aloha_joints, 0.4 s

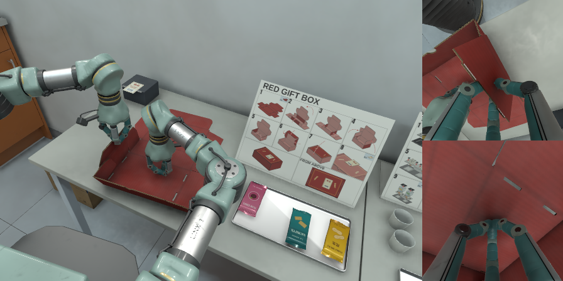R joints 90 13 -86 77 -129 114 27, 556 -36 16, 1 0 -100, -100 1 -1, 0, tips 0 -7 145, 5 1 146, -5 2 146. L joints 107 21 -93 81 -114 118 109, 539 98 134, 0 0 -100, 3 100 0, 0, tips 0 13 144, 4 0 145, -5 0 145. Torso joints 188. Base. Camera -19 -334 746, 72 17 -67, 28 -96 6
[1.875, 0.373, -1.628, 1.419, -1.993, 2.058, 1.894, 0.00, 0.000, 0.013, 0.144, 0.004, 0.000, 0.145, -0.005, 0.000, 0.145, 1.574, 0.234, -1.506, 1.347, -2.248, 1.992, 0.464, 0.00, 0.000, -0.007, 0.145, 0.005, 0.001, 0.146, -0.005, 0.002, 0.146, 0.188, 0.000, 0.000, 0.000]

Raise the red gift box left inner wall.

[1.878, 0.514, -1.579, 1.436, -1.937, 2.038, 1.805, 0.13, 0.000, 0.018, 0.147, 0.015, -0.009, 0.147, -0.014, -0.008, 0.146, 1.549, 0.233, -1.514, 1.344, -2.256, 1.975, 0.470, 0.34, 0.000, 0.023, 0.123, -0.032, -0.018, 0.109, 0.032, -0.018, 0.109, 0.187, 0.000, 0.000, 0.000]
